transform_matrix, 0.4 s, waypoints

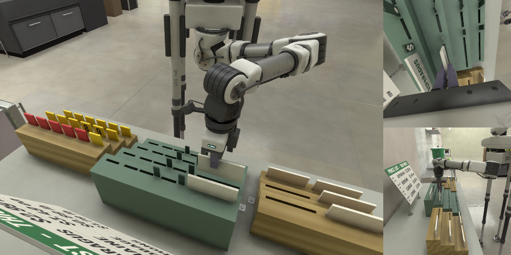R 722 8 191, 0 -1 -100, -95 31 0, 5. Base. Camera 1110 -39 623, -77 -3 -64, -5 100 1
matrix: -0.308 -0.951 -0.003 0.722 -0.951 0.308 -0.005 0.008 0.006 0.001 -1.000 0.191; gripper: 0.005
base: 0.000 0.000 0.000

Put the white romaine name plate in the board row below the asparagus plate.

matrix: -0.308 -0.951 0.000 0.722 -0.951 0.308 -0.007 0.008 0.007 -0.002 -1.000 0.174; gripper: 0.000
